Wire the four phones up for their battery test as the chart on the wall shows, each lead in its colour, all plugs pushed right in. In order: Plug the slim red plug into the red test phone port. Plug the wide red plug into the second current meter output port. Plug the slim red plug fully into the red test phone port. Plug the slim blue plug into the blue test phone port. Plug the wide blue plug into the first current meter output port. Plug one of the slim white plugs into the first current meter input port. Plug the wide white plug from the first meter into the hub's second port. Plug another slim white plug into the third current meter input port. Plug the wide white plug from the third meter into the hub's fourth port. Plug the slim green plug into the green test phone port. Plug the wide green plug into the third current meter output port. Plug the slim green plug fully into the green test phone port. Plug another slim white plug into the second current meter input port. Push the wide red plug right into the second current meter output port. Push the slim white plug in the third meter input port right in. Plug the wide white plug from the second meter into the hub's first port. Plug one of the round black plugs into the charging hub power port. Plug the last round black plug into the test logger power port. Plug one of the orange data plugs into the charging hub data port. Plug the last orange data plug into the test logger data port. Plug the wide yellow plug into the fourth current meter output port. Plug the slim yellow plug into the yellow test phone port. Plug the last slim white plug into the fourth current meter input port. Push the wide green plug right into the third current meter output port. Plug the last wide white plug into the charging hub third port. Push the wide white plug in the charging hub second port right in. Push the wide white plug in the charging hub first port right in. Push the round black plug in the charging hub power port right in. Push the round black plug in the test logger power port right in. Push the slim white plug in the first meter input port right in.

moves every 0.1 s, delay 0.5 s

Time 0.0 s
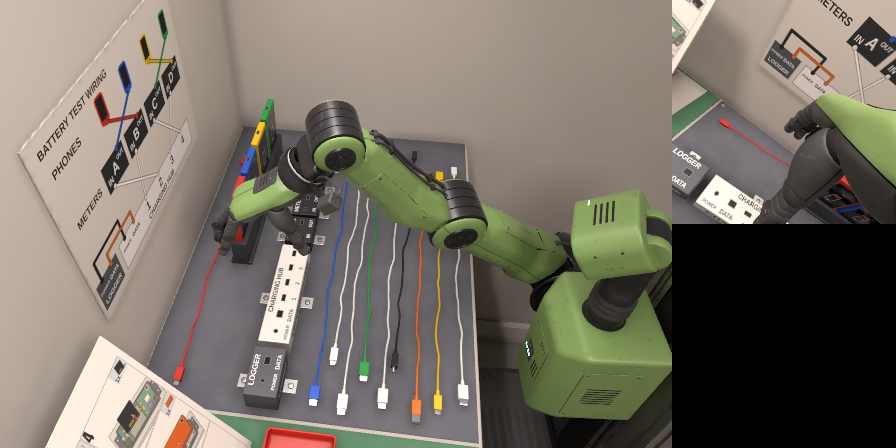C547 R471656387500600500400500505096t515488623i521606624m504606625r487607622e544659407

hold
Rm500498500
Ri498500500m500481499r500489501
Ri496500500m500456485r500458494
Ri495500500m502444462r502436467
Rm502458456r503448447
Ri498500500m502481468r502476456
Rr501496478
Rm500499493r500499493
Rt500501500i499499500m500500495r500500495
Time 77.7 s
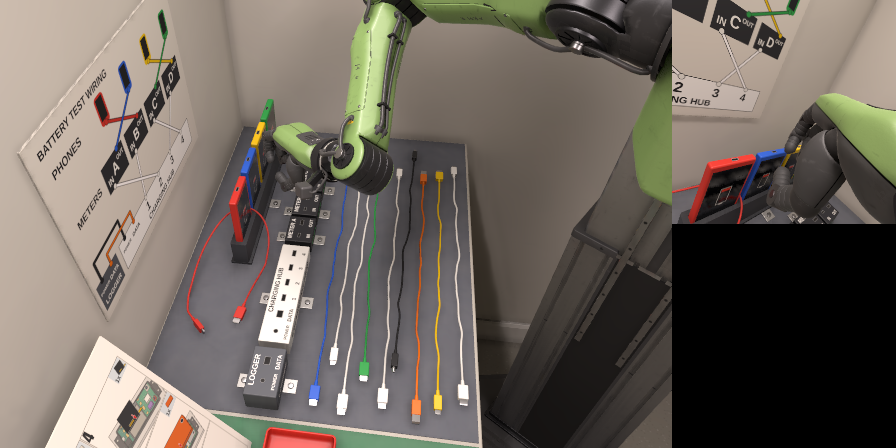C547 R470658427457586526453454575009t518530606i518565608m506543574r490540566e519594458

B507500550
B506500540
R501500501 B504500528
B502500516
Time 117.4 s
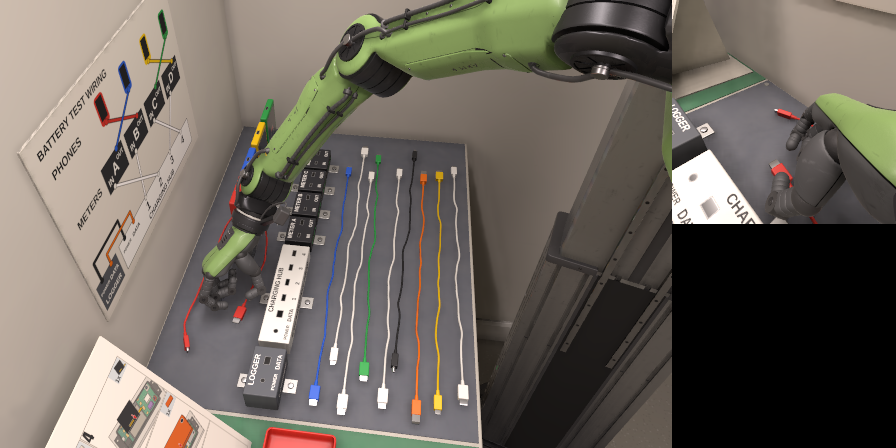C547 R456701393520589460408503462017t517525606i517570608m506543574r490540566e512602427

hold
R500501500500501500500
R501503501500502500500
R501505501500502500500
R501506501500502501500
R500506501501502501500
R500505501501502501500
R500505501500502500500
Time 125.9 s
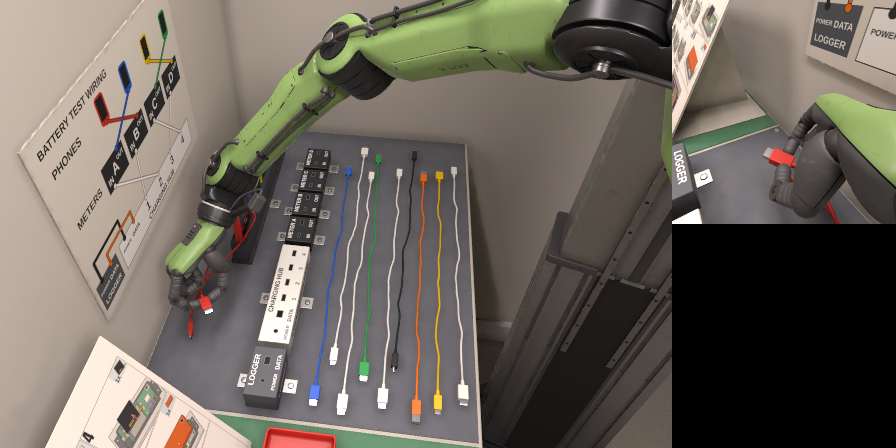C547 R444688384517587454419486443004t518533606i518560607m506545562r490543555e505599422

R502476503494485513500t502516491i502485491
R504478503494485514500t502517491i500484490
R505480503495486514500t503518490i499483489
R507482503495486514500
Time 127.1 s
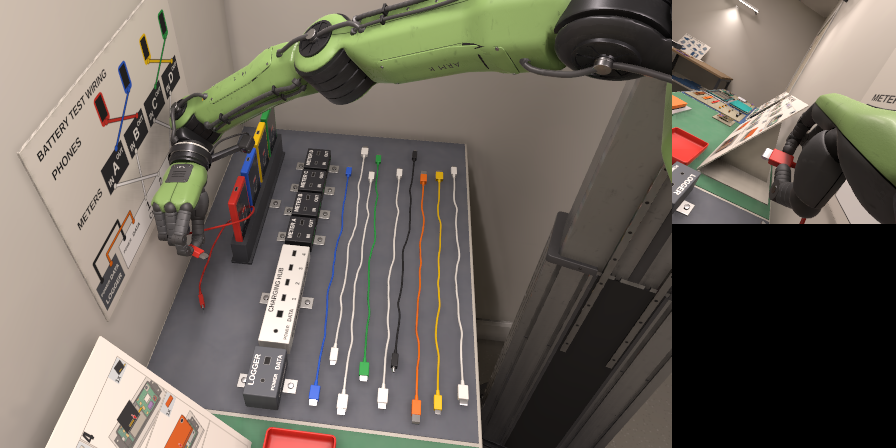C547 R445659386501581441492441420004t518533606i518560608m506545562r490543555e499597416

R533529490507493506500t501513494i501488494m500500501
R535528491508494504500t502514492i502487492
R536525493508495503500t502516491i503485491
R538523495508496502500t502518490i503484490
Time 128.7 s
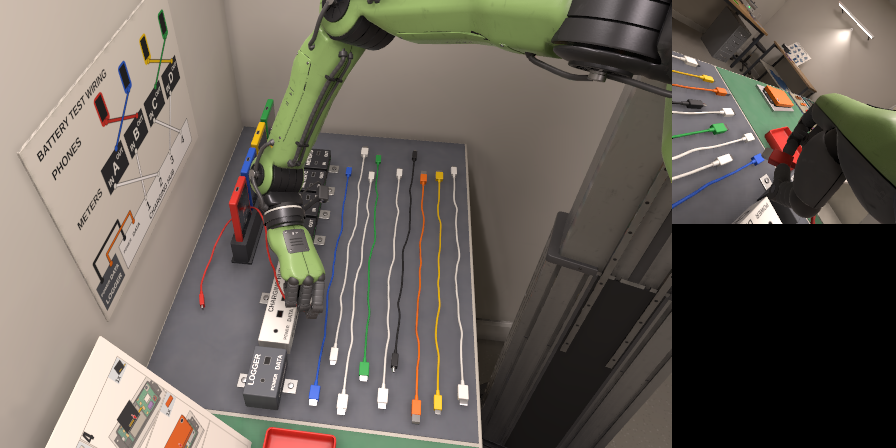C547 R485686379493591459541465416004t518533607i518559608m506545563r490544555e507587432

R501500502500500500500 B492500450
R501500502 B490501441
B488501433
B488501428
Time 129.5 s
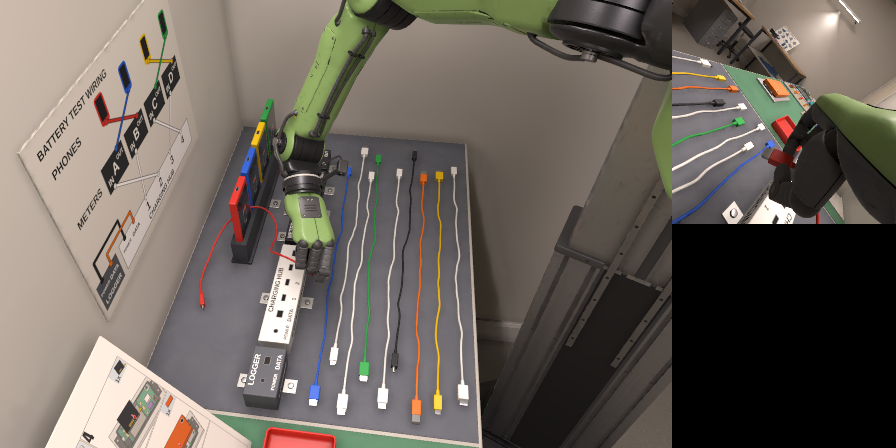C547 R489686400488591461528465410004t518533607i518560608m506545562r490544555e518587449

B489501436
B491501445
R499500499 B493500456
B495500468
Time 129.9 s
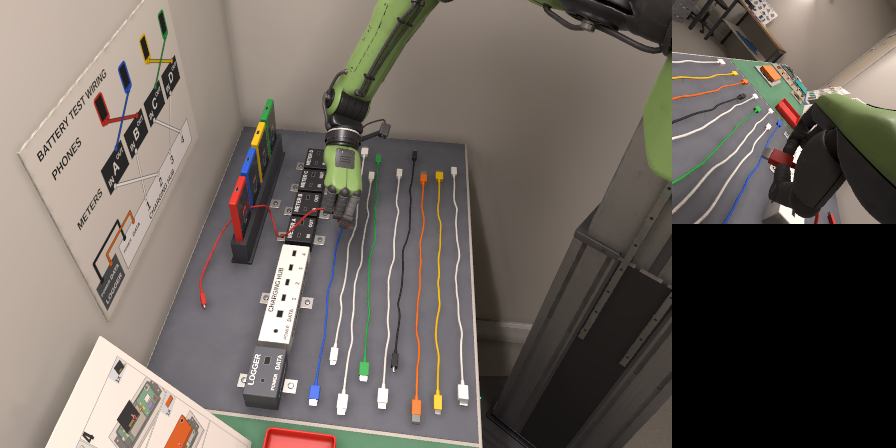C547 R502686431479591464507465407004t518533607i518560608m506545562r490544555e540587472

R498500498 B496500480
hold
R499499498
hold
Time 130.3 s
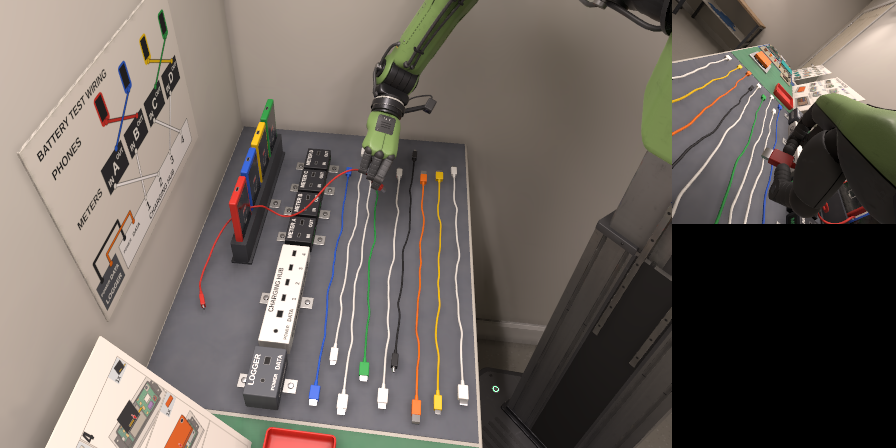C547 R518686454473591469489465407004t518533607i518559608m506545562r490544555e564587487

hold
hold
hold
R492500499502499504500
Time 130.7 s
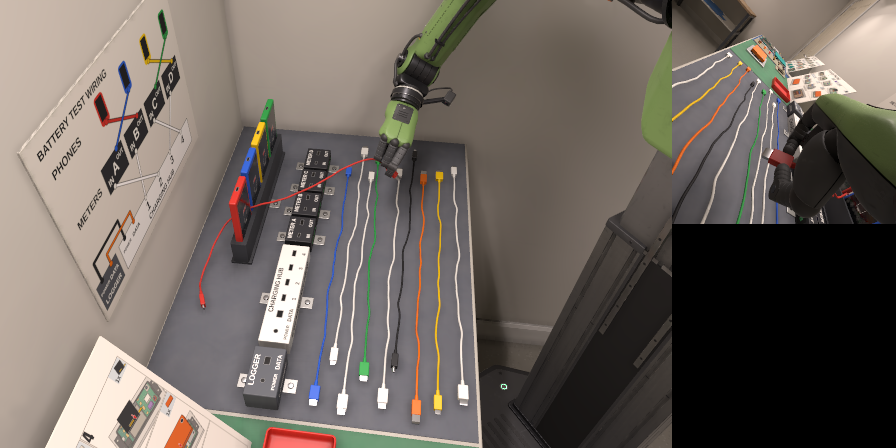C547 R524686461471591471483465408004t518533607i518560608m506545562r490544555e572587491

R483501497503498508500
R473500495505497513500
R467499495507497516500
R464498495508496518500
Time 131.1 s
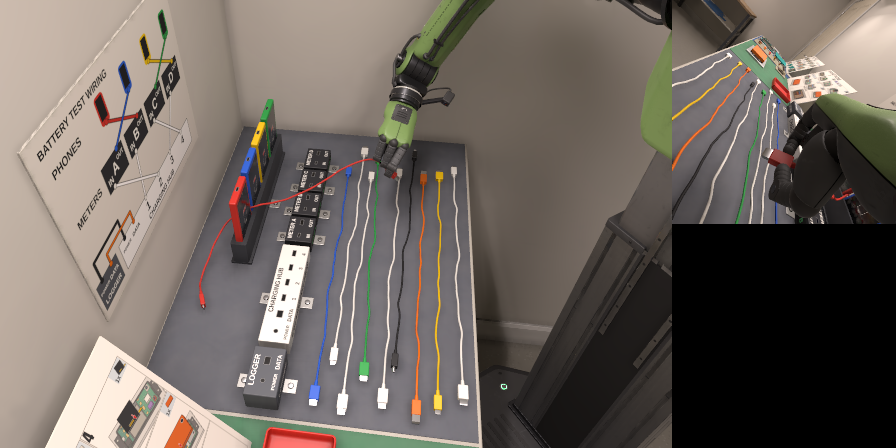C547 R523685460471591471483465408004t518533607i518560608m506545562r490544555e571587491

R465497495508496518500
R467497496508495518500
R469496497509495517500
R471495497510495517500
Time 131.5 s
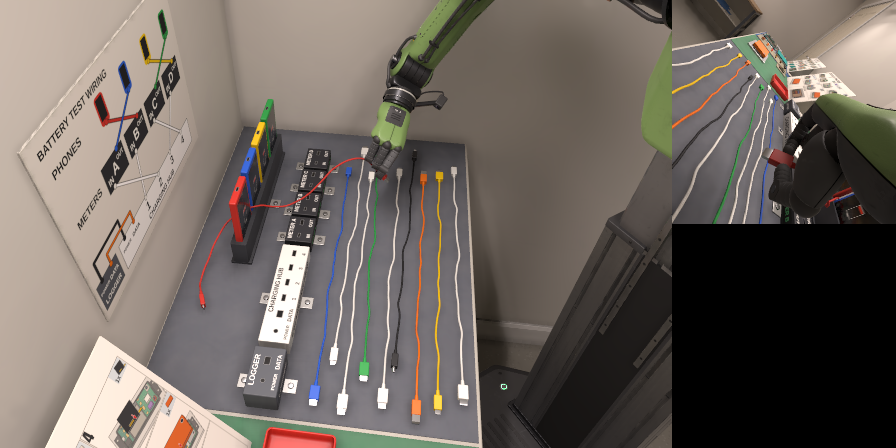C547 R516685460462589474489468406004t518533607i518560608m506545562r490544555e570588490

R474494497510495517500
R477495499511495516500
R480498501511496516500
R483505503510501515500
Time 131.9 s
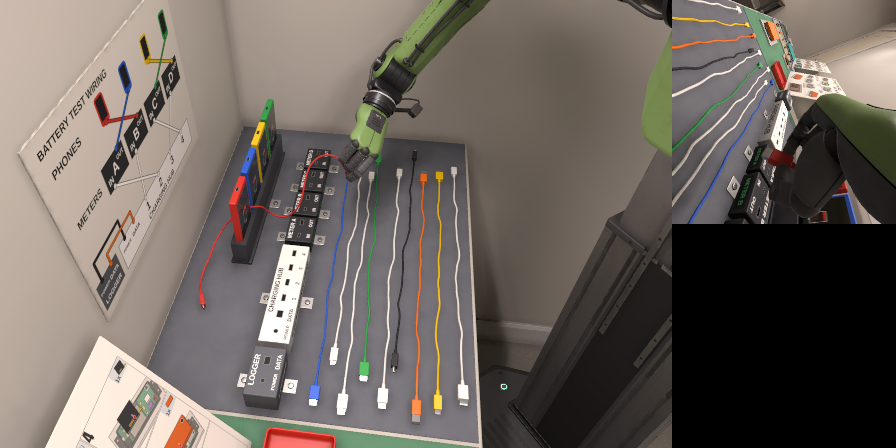C547 R501684458441578481503478402004t518533607i518560608m506545562r490544555e567591488

R486513506508506512500t501510495i502491495m500500501
R489513505505508508500t501509496
R492511502501507504500
R496506500499505501500
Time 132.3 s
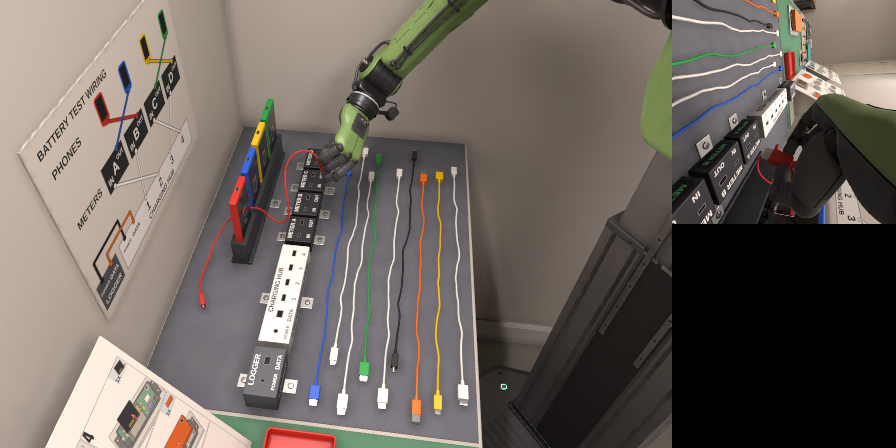C547 R489681457425564486514495401004t518533607i518560608m506545562r490544555e565593487

hold
R500500499500500500500
R501501499
hold
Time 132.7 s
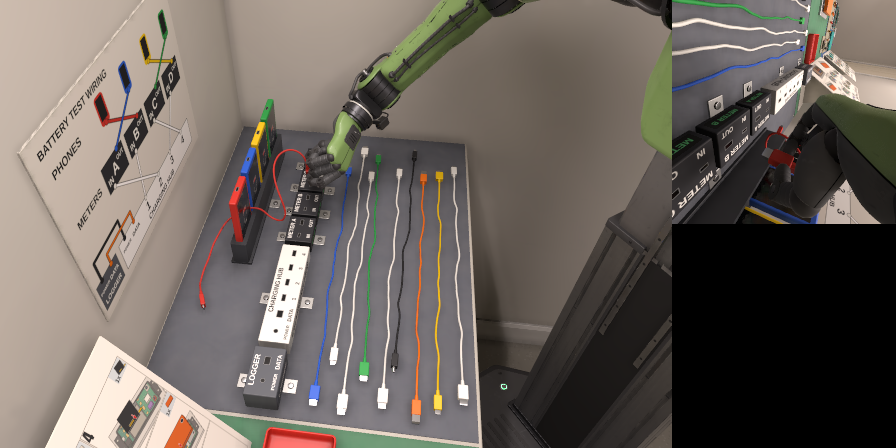C547 R482684460414551497508509401004t518533607i518559608m506545563r490544555e567601484

R500500500
hold
hold
hold
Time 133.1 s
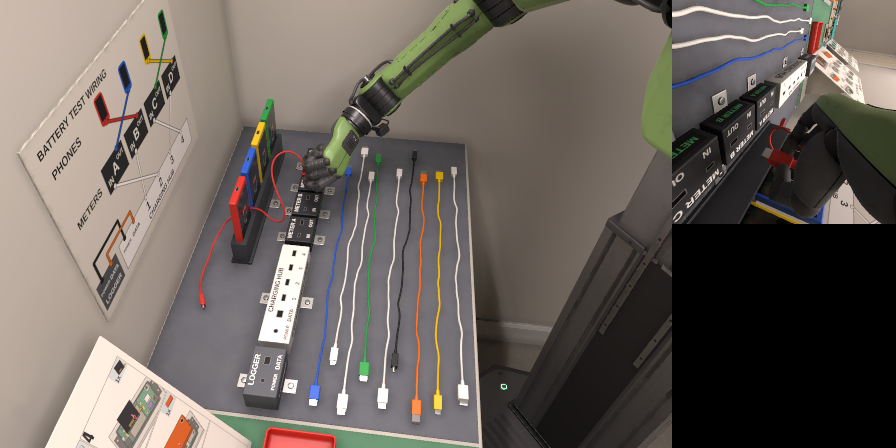C547 R481686460413550501504508400004t518533607i519559608m506545563r490544555e568603482

hold
R501509501499501506500
R502518501498503511500
R502519499499504509500t501511494i501490494
R501514498500504505500t501510495i501491495
R500509499
R500505500
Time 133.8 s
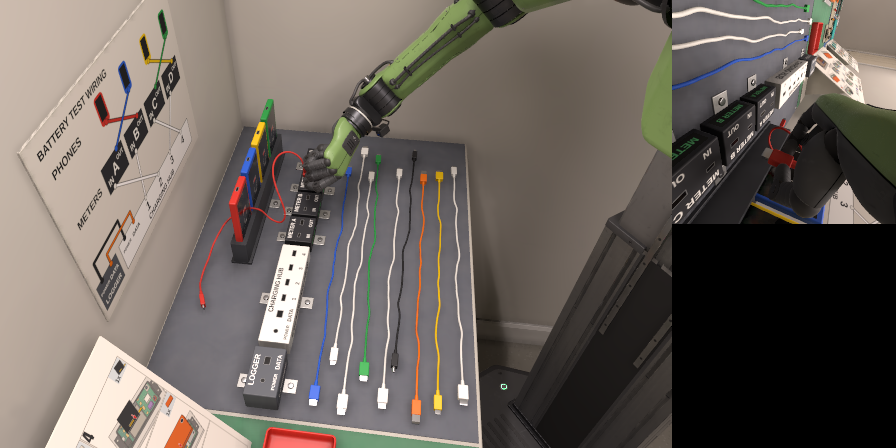C547 R481686460413550501504509400004t518533607i519559608m506545563r490544555e568603482

hold
hold
hold
hold
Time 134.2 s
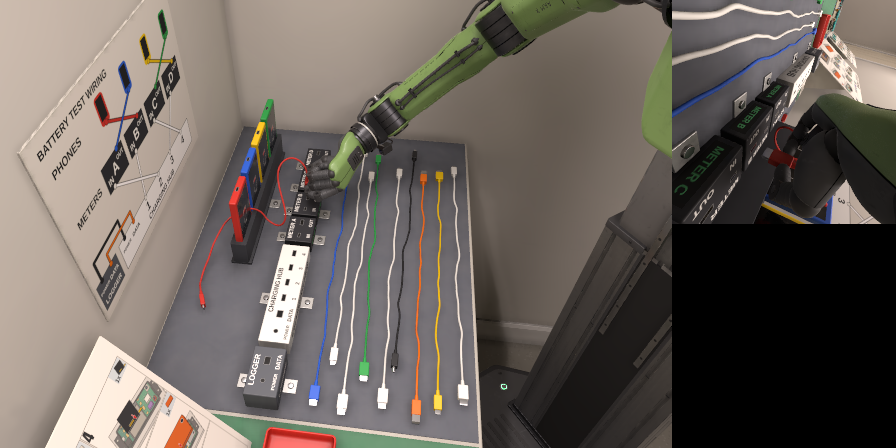C547 R481692460408539504498507400004t518533607i518559608m506545563r490544555e571614474

R501501499502501500500
R501502499503501500500
R501502499
R500502500501500500500
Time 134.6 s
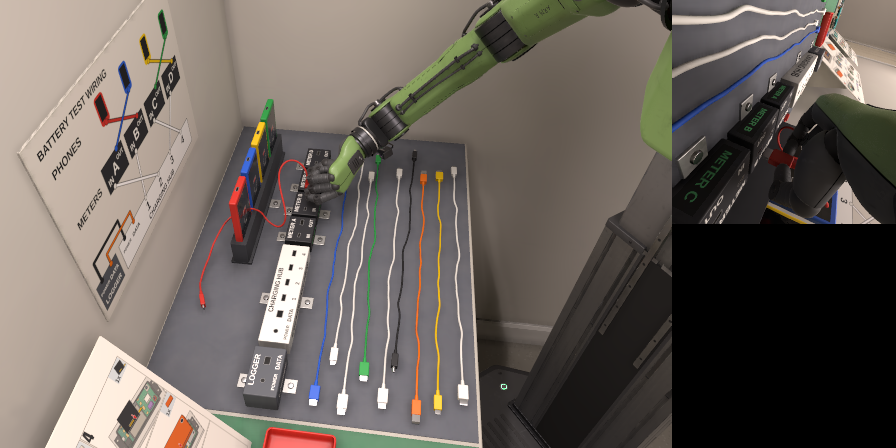C547 R481694460408539505498507400004t518533607i518559608m506545563r490544555e571615474

R498502499501501500500
R497501499
R498500499
hold
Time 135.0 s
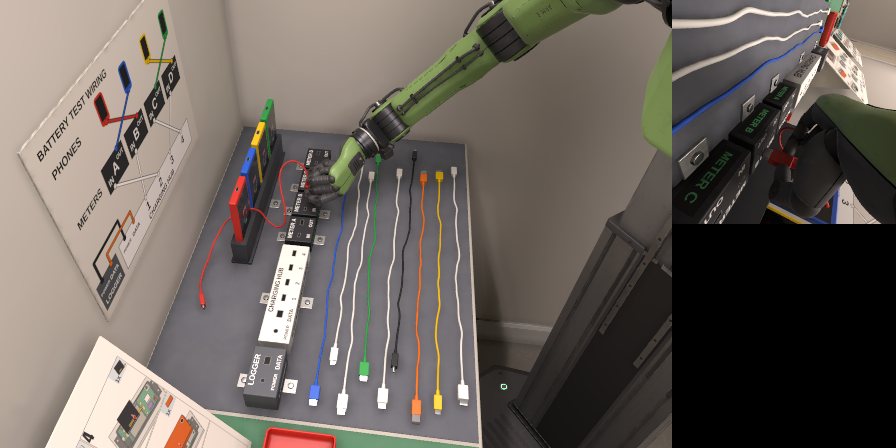C547 R481694460408539507497510401004t518533607i518559608m506545563r490544555e571615473

R502500501500499500500
R505500502
hold
hold
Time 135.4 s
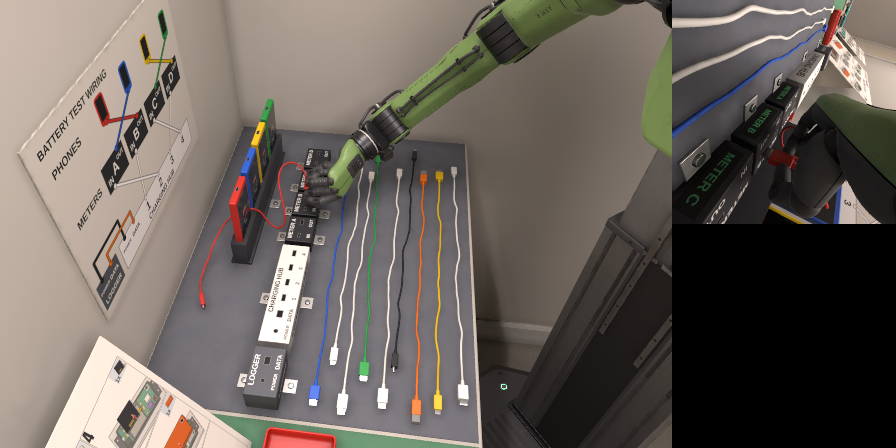C547 R481695460408539508496511401004t518533607i518559608m506545563r490544555e571616473

R499501499
R498501499500501500500
R498502499
R500503500
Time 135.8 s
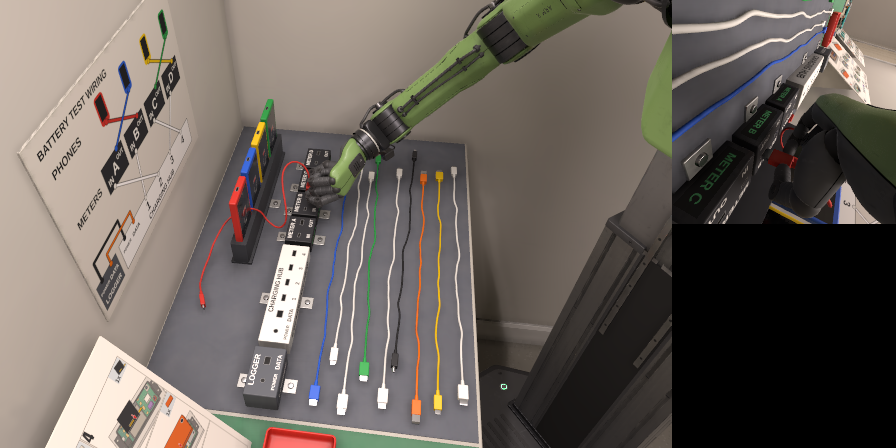C547 R482695460408539507497511401004t518533607i518560608m506545563r490544555e572616473

hold
Rt502512494i503489493
Rt502514493i503487492
Rt502516492i503485491
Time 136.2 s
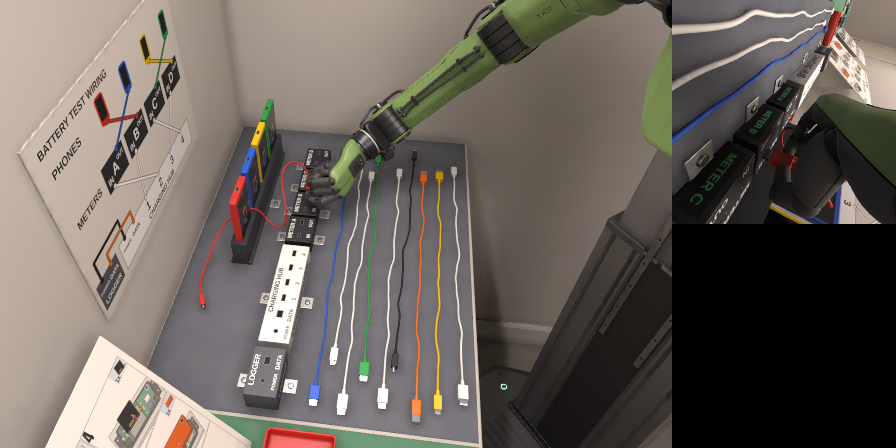C547 R482695460408539508496511401004t518533606i518560608m506545563r490544555e572616473

Rt503517491i502483489
Rt503519489i501481487
Rt504520488
hold
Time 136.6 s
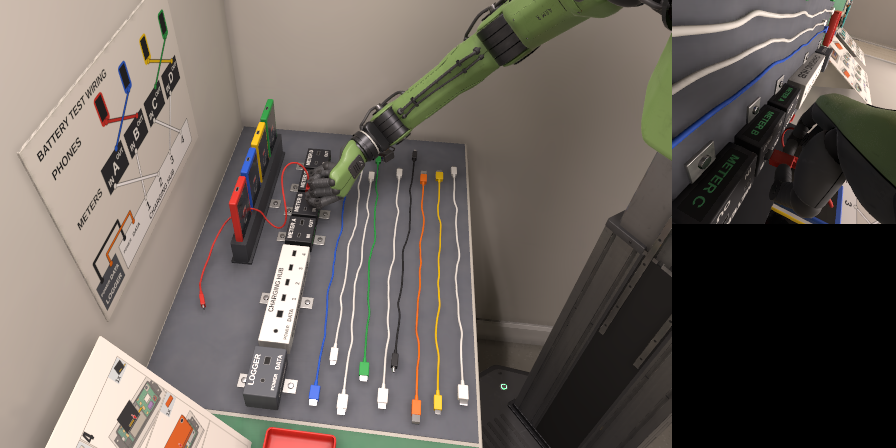C547 R482695460408539508496510401004t518533606i519560608m506545563r490544555e572617473

Rt504520488
hold
hold
R500499501
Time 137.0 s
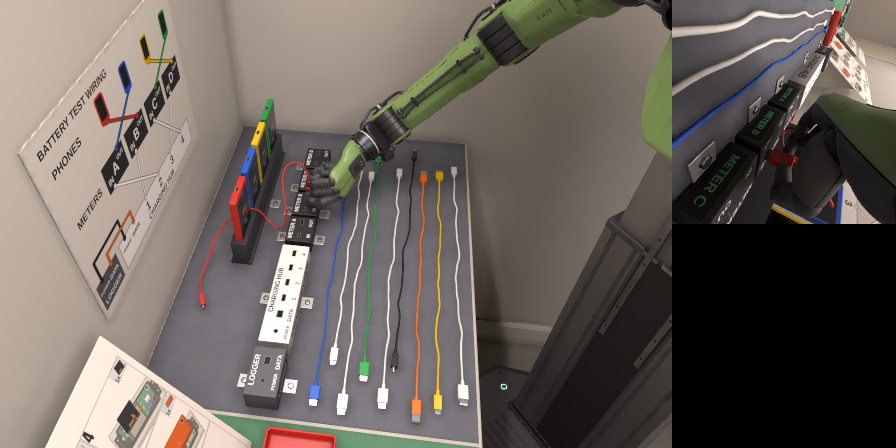C547 R482696460408539508496510401004t517534606i518560608m506545563r490544555e572617473

R500498502
R500497501500500500500t503519489i503482488
R500497501500500500500t503515492i503485491m500500499
Ri502485491
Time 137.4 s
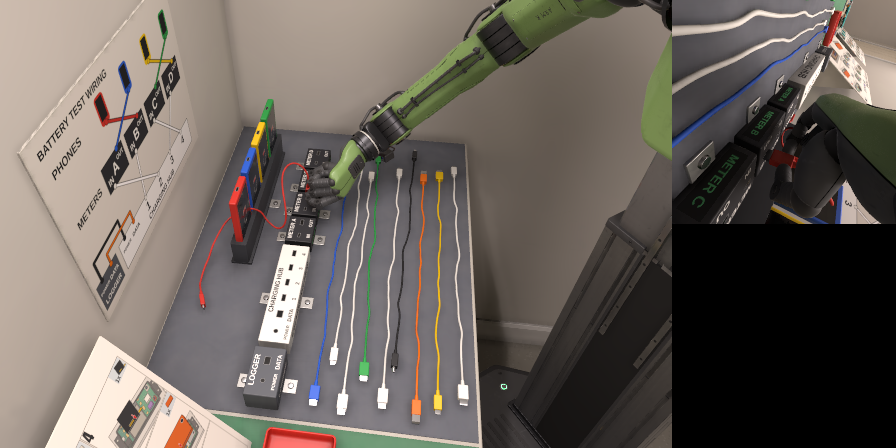C547 R482695460408539508496510401004t517534606i519560608m506545563r490544555e571617473

Rt502510495i502490494
Rt501509496i502491495
Ri500490495
R499501500
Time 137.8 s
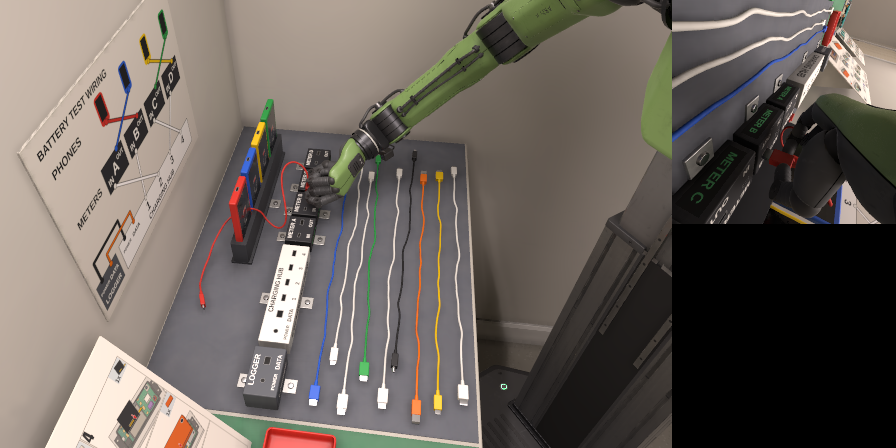C547 R481695460408539508496510401004t518534606i519560608m506545563r490544555e571616473

hold
R500501500
R502500499
R502501499
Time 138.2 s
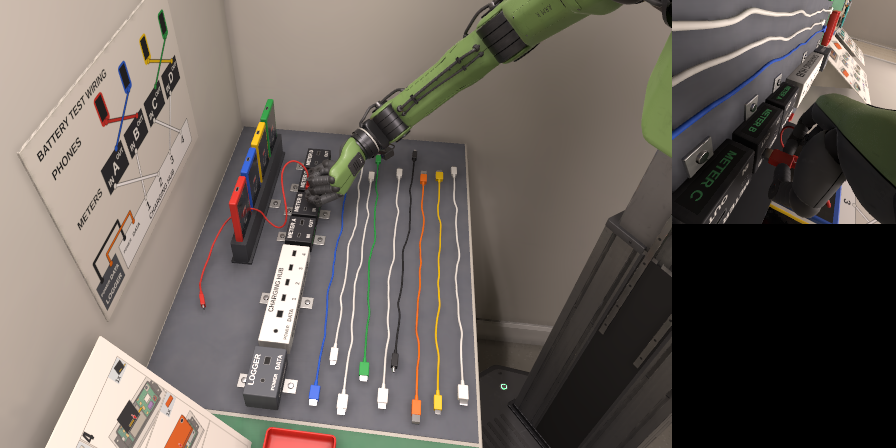C547 R481695461408539508496510401004t519533607i518560608m506545562r490544555e571616473

R500502500500501501500
R500502501t502511495i502490494
R500503501t503513494i503488493m500500501
Rt503515492i503486491
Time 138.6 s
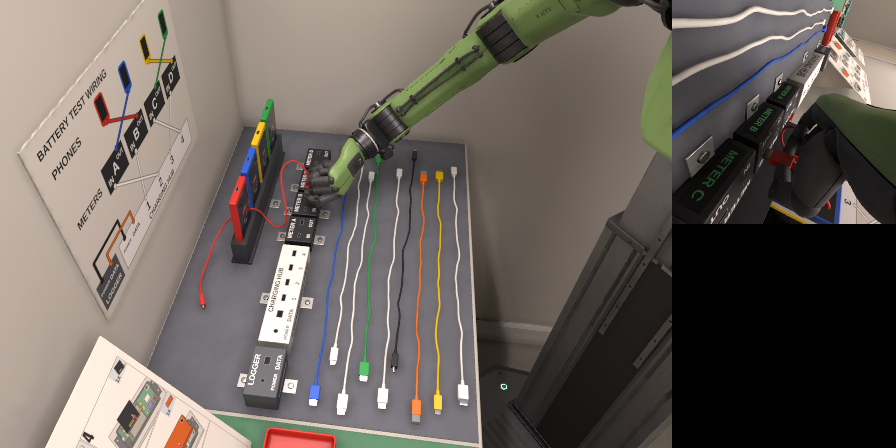C547 R481695461408539507496510401004t518533607i518559608m506545562r490544555e571616473

Rt503517491i503484490
Rt504518490i502482488
Rt504520488i503480486
R501502501i504481487
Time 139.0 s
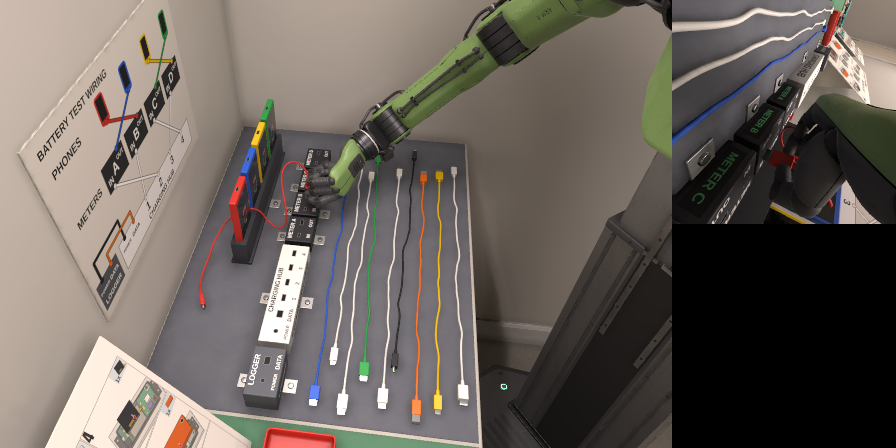C547 R481695460408538508496510401004t518533607i518560608m506545562r490544555e571617473

hold
hold
hold
R501500502497501499500
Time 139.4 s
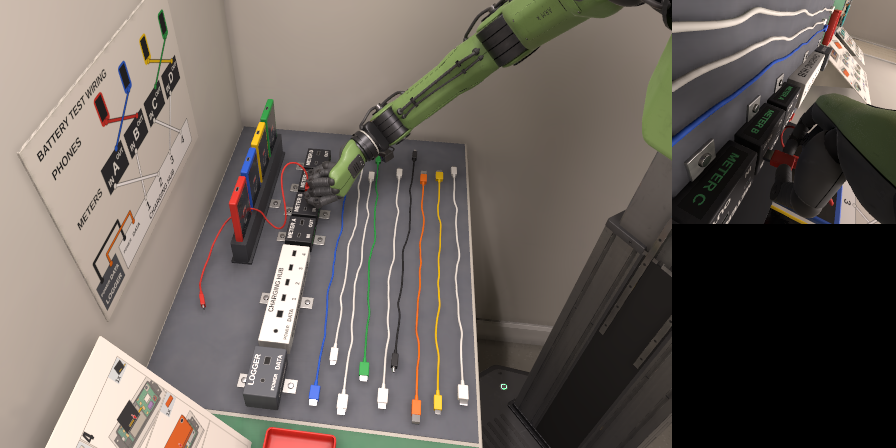C547 R481695460408538508496510401004t517533607i518560608m506545563r490544555e571617472

R501499503493502498500
R501499501
R502500498498501499500
R502501498t504519489i504482488
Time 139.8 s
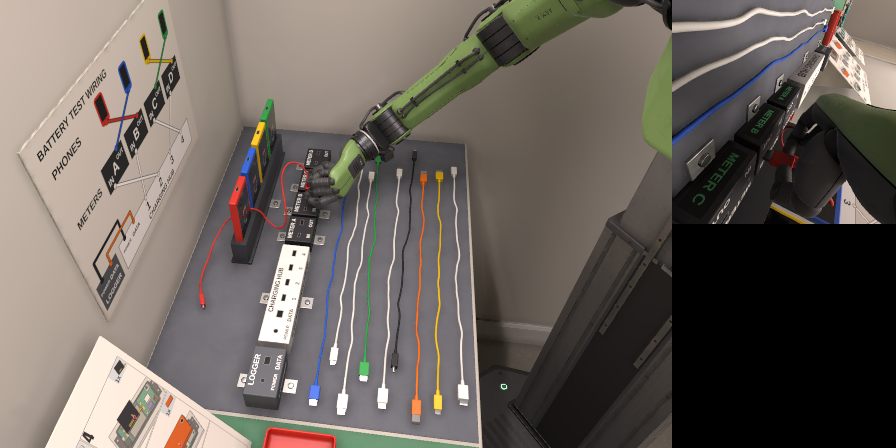C547 R481695460408538508496510401004t517534607i519560608m506545563r490544555e571617473

R501502499t503514493i503486492m500500499
R502502500t503510495i502490494r500500499
R503502501t502512494i502489493
Rt502514493i503487492r500499500
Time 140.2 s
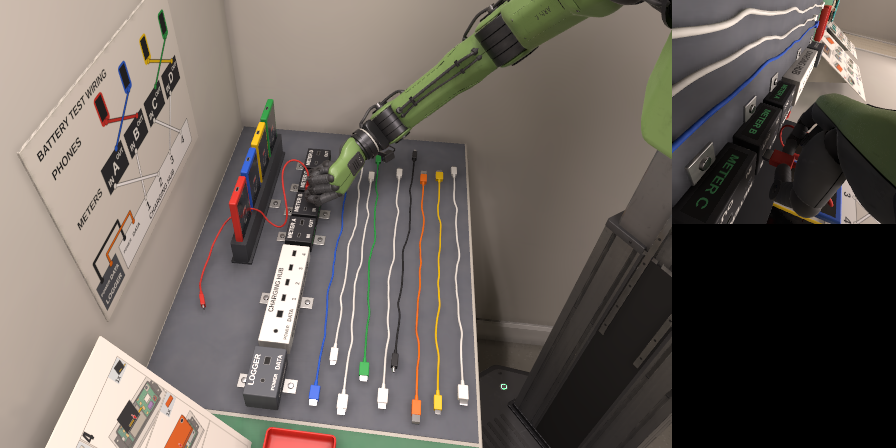C547 R482695461409540507494504400004t518534607i519560608m506545563r490544555e571617472

Rt502516492i503485491
R498501500500500500500t503518490i504483489
R496502500501501500500t503519489i502481487
R496501500t503520488
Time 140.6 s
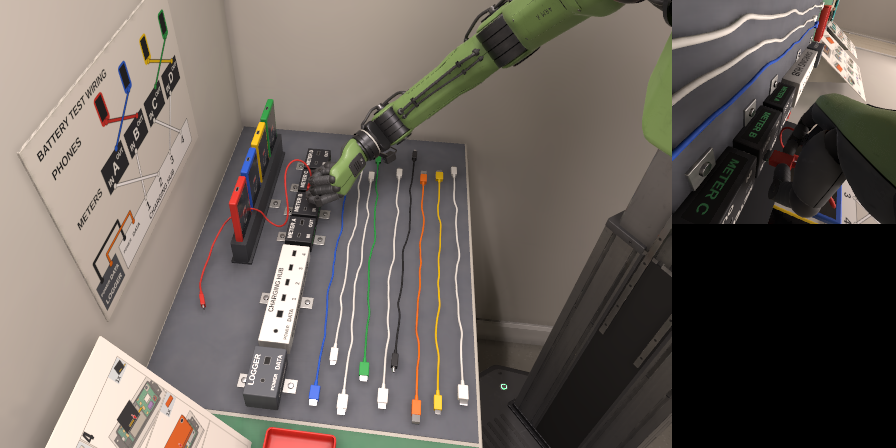C547 R482695460409540507494504400004t519533607i518559608m506545562r490544555e571617472

R498501499
R500501500
R502502501
R501503501
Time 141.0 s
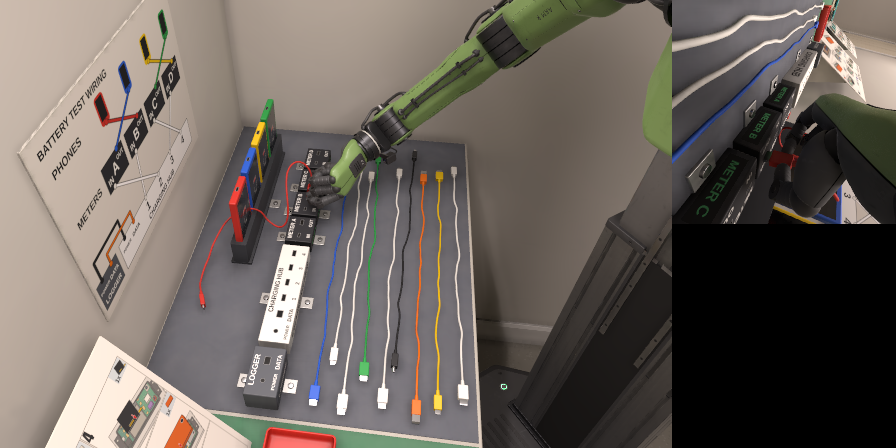C547 R482696460409540508493504400004t518534607i519560608m506545562r490543555e571617472

R501504501
hold
hold
R500502501500501500500
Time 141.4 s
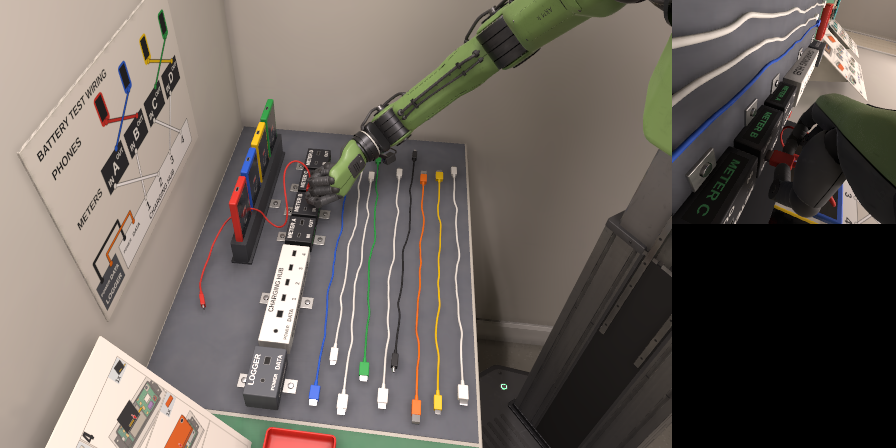C547 R482696460409540508493504400004t518534607i518560608m506545562r490543555e571617471

hold
R500502501
R500503501
R500503501500501501500
